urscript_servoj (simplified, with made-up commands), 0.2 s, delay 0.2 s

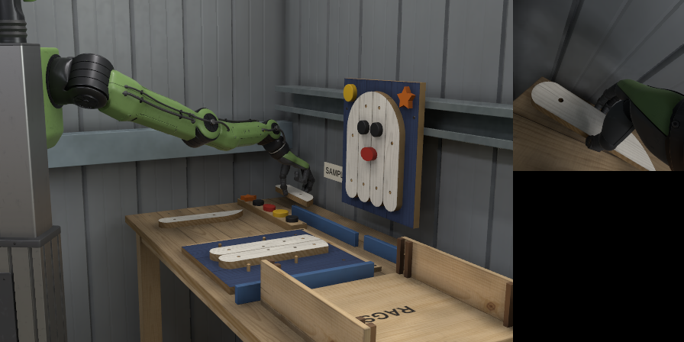R joints 53 39 28 -57 38, 584 -639 55, 0 0 -100, 42 -91 0, 49, tips 15 14 124, 24 78 126, 7 78 125, -10 41 57. Torso joints 731. Base. Camera -1333 -673 486, 98 8 -19, 8 -100 0
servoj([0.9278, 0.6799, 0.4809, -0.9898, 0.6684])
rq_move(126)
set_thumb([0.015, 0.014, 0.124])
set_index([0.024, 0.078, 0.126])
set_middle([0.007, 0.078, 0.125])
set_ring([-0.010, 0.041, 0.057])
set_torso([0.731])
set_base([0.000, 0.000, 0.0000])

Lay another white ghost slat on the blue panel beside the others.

servoj([0.9342, 0.6780, 0.4560, -0.9681, 0.6661])
rq_move(164)
set_thumb([0.015, 0.024, 0.123])
set_index([0.023, 0.073, 0.124])
set_middle([0.007, 0.073, 0.124])
set_ring([-0.010, 0.042, 0.056])
set_torso([0.752])
